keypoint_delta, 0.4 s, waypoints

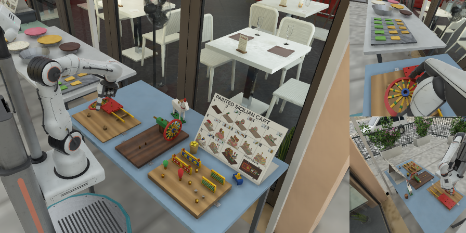R -406 948 1428, -30 93 -21, -10 19 98, 86, tips 21 -6 177, 22 139 179, 9 64 89, -15 61 79, -31 60 72. Base. Camera 1048, 2 59 81, 100 -3 0

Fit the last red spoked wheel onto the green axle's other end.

R550464496555492488605513450t501518503i500483503m500499500r500501500l501499500
